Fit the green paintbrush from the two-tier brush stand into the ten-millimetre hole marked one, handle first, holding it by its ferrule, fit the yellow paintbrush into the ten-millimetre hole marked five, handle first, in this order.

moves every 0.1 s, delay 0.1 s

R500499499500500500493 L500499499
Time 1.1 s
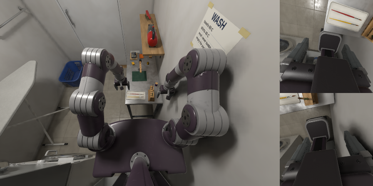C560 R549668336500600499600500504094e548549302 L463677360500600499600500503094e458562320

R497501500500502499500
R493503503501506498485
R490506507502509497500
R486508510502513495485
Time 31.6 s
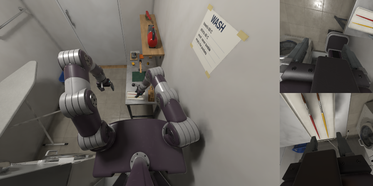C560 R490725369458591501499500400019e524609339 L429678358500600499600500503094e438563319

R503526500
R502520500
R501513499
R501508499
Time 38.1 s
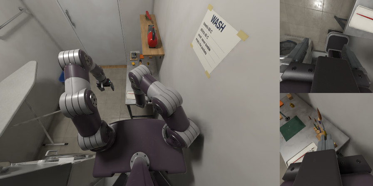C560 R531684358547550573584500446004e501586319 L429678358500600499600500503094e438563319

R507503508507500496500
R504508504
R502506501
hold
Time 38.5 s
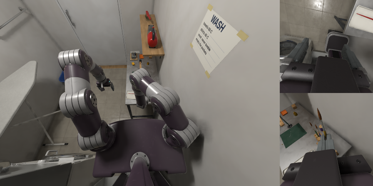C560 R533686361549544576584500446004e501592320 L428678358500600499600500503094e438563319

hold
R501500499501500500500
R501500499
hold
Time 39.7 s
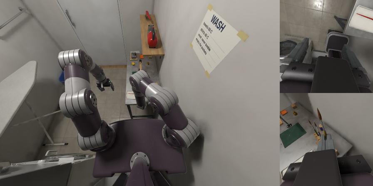C560 R533689361549543576584500446004e501595321 L429678358500600499600500503094e438563319

R501504499
hold
hold
hold
R500507499
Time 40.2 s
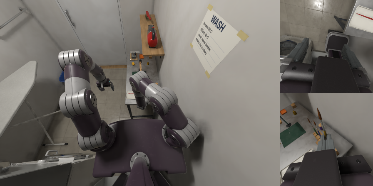C560 R533690361548543576584500446004e501596321 L429678358500600499600500503094e438563319

R500516499
R501521499
R501523499
R501524499
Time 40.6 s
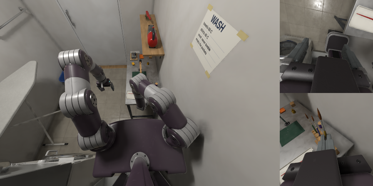C560 R533697361549543576584500446004e500605321 L429678358500600499600500503094e438563319

R501523499
R501518498
R500513498
R500507499
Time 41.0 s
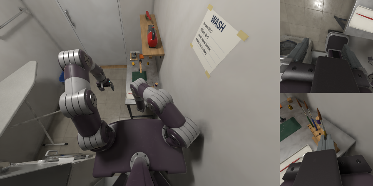C560 R533707361549543576584500446004e500613321 L429678358500600499600500503094e438563319

hold
hold
hold
R501499499500500500520
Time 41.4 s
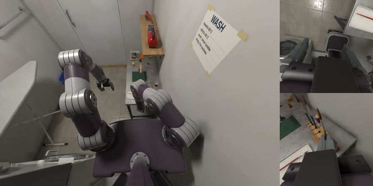C560 R533708361548543576584500446007e500614321 L429678358500600499600500503094e438563319

hold
hold
hold
R498499495
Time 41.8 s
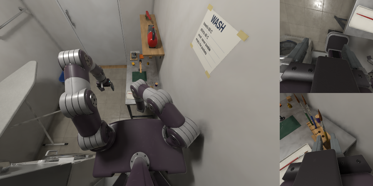C560 R533708361549543576584500446024e500614321 L429678358500600499600500503094e438563319

R493497487
R488493479498500502520
R484488473495500503500
R483484471494500504533
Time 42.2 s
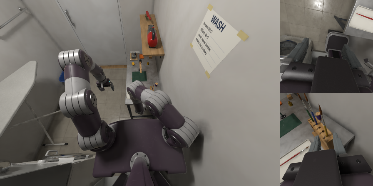C560 R528705353547547575584500446044e493609315 L429678358500600499600500503094e438563319

R484482473492500505500
R487484477492500505511
R491488483494501504500
R496493490496501502500
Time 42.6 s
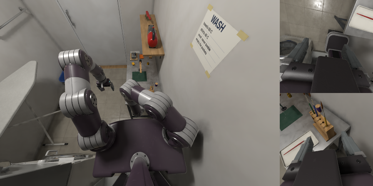C560 R521698344544557570585501447080e489596308 L429678358500600499600500503094e438563319

R499496496
hold
R501499499
hold
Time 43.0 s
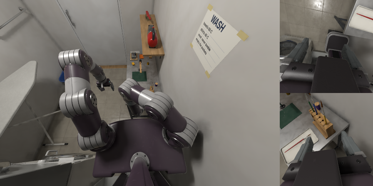C560 R521698343544559568584500446080e488595308 L429678358500600499600500503094e438563319

hold
hold
hold
hold
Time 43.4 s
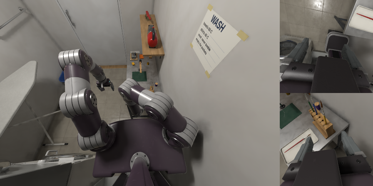C560 R521698343544559568584500446080e488595308 L429678358500600499600500503094e438563319

hold
hold
hold
hold
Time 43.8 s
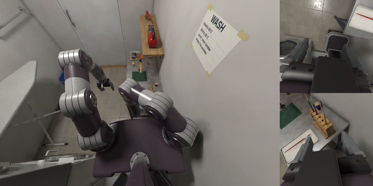C560 R521698343544559568584500446080e488595308 L429678358500600499600500503094e438563319

done
